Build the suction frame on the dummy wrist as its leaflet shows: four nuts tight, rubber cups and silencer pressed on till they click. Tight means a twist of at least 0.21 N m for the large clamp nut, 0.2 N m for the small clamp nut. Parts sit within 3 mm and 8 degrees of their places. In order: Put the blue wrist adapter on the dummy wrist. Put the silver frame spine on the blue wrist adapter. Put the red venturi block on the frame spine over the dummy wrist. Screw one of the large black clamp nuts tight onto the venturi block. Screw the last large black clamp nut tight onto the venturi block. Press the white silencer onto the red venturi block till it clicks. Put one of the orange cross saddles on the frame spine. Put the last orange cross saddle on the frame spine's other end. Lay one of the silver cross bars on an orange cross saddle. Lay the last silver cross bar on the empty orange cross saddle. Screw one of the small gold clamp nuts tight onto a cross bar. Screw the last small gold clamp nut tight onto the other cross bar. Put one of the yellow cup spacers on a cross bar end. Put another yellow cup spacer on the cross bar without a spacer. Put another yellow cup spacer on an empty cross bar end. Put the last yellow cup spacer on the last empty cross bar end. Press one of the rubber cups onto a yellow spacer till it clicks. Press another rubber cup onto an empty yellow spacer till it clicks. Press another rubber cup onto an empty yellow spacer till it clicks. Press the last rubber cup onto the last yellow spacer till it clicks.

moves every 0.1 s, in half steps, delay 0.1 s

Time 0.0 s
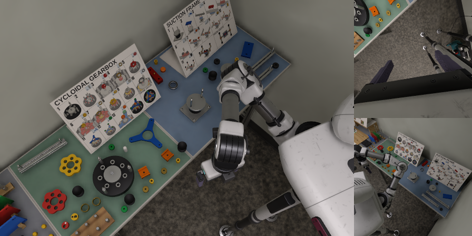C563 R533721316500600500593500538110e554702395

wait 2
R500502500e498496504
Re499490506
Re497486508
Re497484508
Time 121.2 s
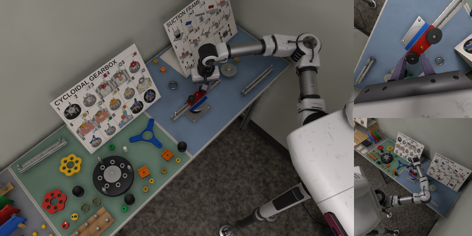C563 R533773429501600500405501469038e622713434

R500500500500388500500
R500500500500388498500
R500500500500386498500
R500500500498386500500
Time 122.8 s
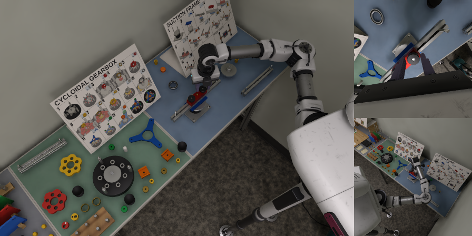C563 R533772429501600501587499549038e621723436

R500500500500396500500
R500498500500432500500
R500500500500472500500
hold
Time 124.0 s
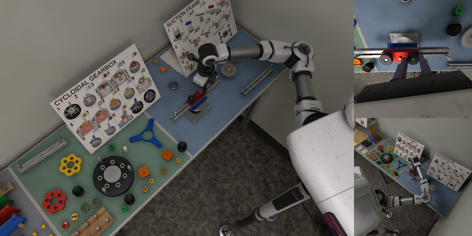C563 R533772429501600500570499572030e621724436

R500500500502616500500
R500500500500616500500
R500500500500616500500
R498500500500618502500
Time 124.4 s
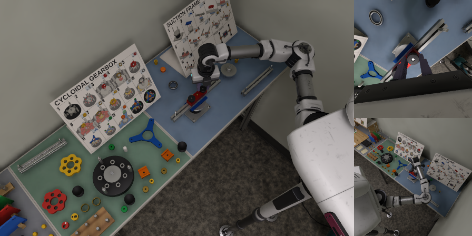C563 R533772429501600500600499497030e622723435

R498500500502618502500
R498500500502618502500
R498500500502616502500
R496500500502616502500
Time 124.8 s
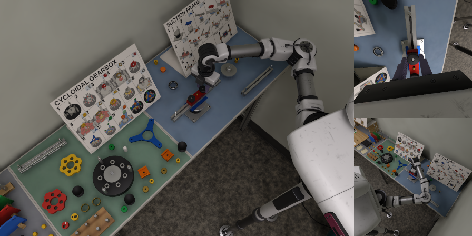C563 R533772429501600500565499424030e622720435

R496500500502618502500e502494500
R496500500502618502500
R496500500502616502500
R496500502502616502500
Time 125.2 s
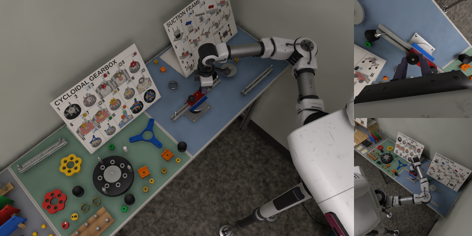C563 R533773429501600499487500401030e622718435

R496500502504618502500
R496500502504618502500
R496500502502618500500
R496500502502618500500
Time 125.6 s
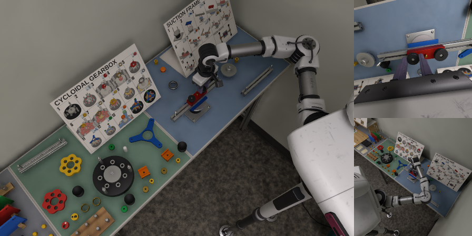C563 R533773429500600500413500451031e622714434

R498500500502620500500e498482496
R500500498502620500500
R500500498500618500500
R498500498500618502500
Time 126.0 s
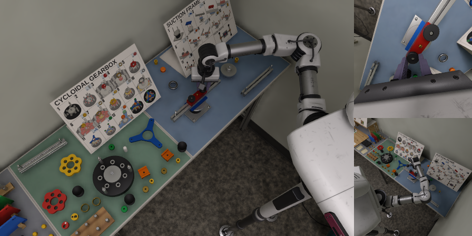C563 R533773429501600500405501532031e622710434

R498502500500612502500
R498500500500574500500
R498500500500530500500e498502500
hold
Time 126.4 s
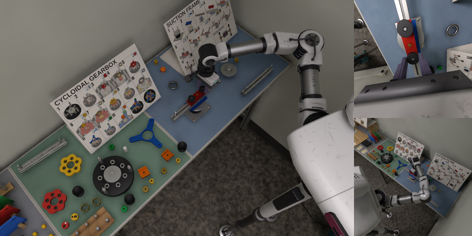C563 R533773429501600500434500575029e622707433

hold
R498500502500522500500
R498500502500542500500
R498500502500536502500
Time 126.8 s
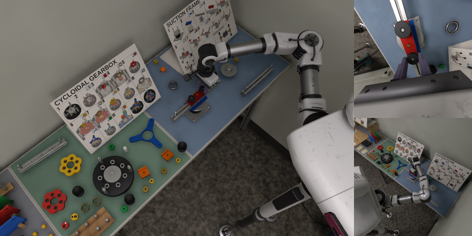C563 R533773429501600500445501584030e622706433

hold
R500500502
hold
R500500502502504500514
hold
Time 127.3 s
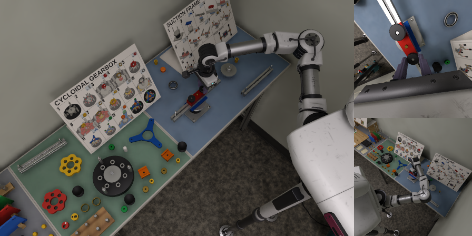C563 R533773429500600500450500587029e622706433

hold
R500500502500502500500
R500500500
hold
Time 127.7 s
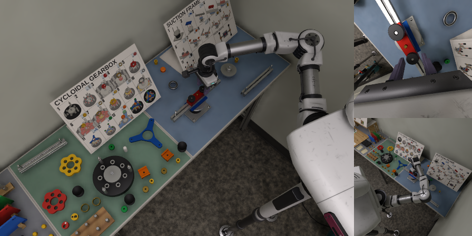C563 R533773429500600500452500588043e622706433

hold
R500472500
R496446498
R471432495500494500500
R442440491500486500488
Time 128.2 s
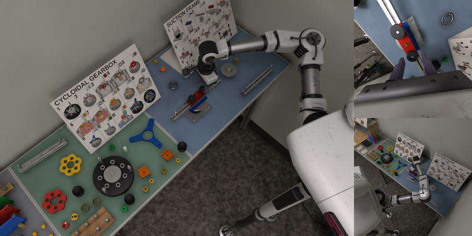C563 R532765429500600500452500588043e620702432

R414462486500478500500
R395488482500474500500
R390506475500472500500
R391512467500470500500
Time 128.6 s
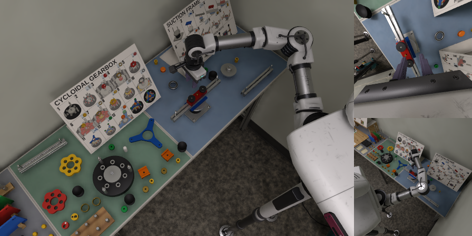C563 R514759426500600500438500579031e600702430

R398518454500470500500
R402526443500470500500
R410532436500470502500e408530473
R415536432500470502500e414530468
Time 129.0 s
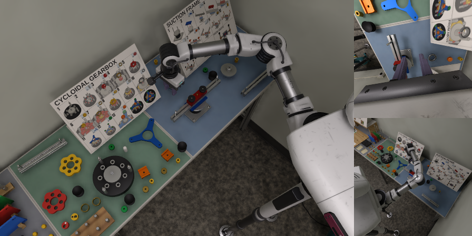C563 R493763416501600500423501564031e579706425

R419538427502470502500e415530462
R422538425500470502500
R426540422500472502500
R428542422500472502500
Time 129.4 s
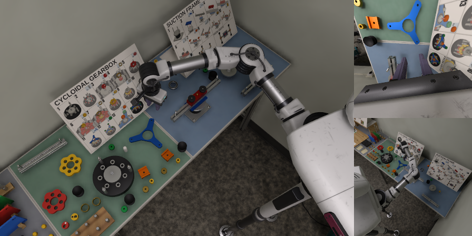C563 R476771401501600500411501546031e562712416

R428542420500472502500
R428540420500472500500
R428540420500472500500
R428542422500472502500
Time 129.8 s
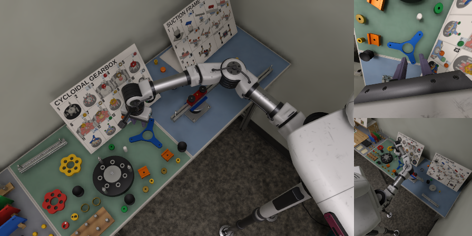C563 R461779385501600500404501527031e546719402

R435546429500476502500
R446550440500480502500
R467552464500488502500
R484548486500494502500
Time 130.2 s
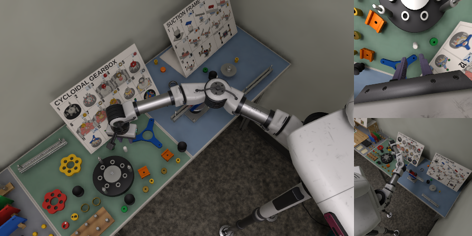C563 R449789371501600500401501511031e536726388

R496530498
hold
R500502500
hold
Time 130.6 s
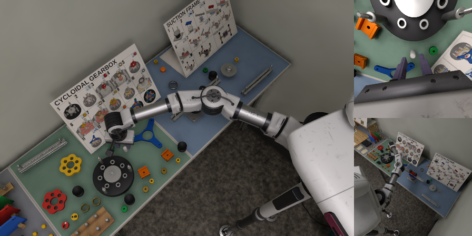C563 R448794370500600500400500509031e536728387

R500504500
R500514502
R500528502
R500536500
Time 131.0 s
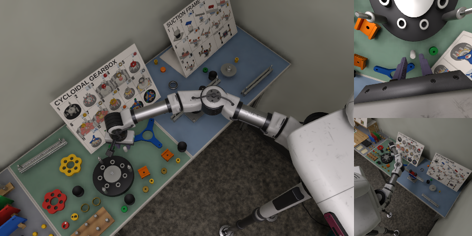C563 R448796370500600500400500509031e536729387

R500532500
R500518502
R500506502
R500500500
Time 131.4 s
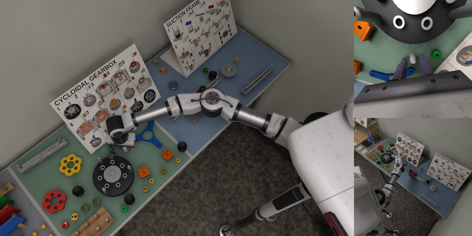C563 R448802370500600500400500509031e536731387

R500500500500502500468
hold
hold
hold
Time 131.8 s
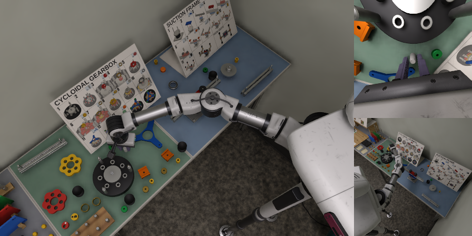C563 R448802370500600500401500510015e535731387

hold
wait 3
R500472500
R500442500
R506412503
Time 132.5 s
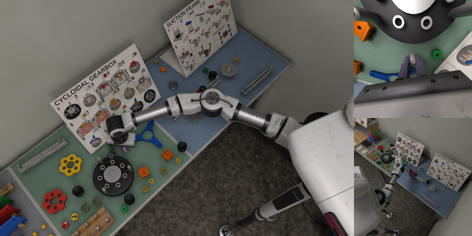C563 R447798370500600500401500510014e536728387

R517402510
R542412527500504498500
R566432546500508498500
R583450556500512498500
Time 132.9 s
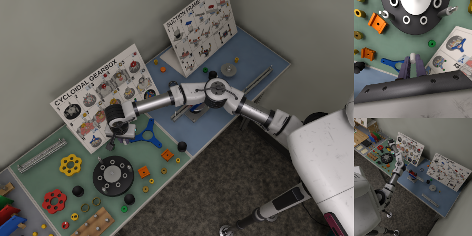C563 R453780374500600500401500512014e543718397

R590458560500512498500
R590462560500512498500
R590460562498512498500
R590460562498512498500
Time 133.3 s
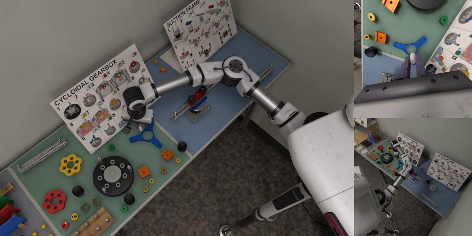C563 R471771386500600501402500520014e560711414

R590460562500512500500
R590462560500510500500
R590462560500510498500e592480543
R590460560498512498500e593484537
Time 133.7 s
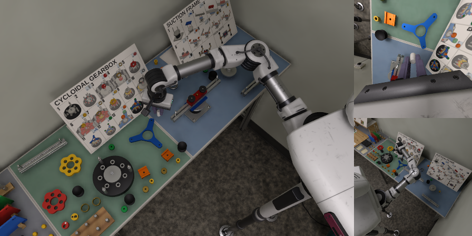C563 R492762400499600500404499529014e579705424

R590460562500512498500
R590460562500512498500
R588462560500512498500
R586470560500512500500
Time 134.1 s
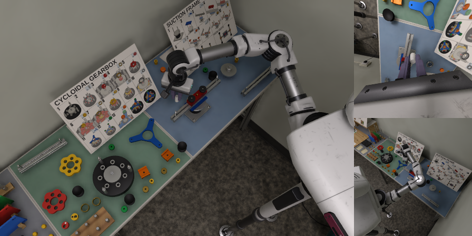C563 R509754411500600500407500536014e599701429

R581482557500510500500
R566506544500508500500
R546530531500506498500
R524550517e526530511
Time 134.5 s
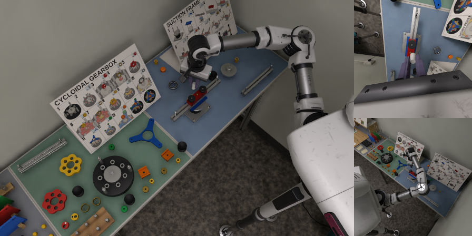C563 R524753421499600500409499542014e614701431

R511556509
R504556503
R502548502
R500530500
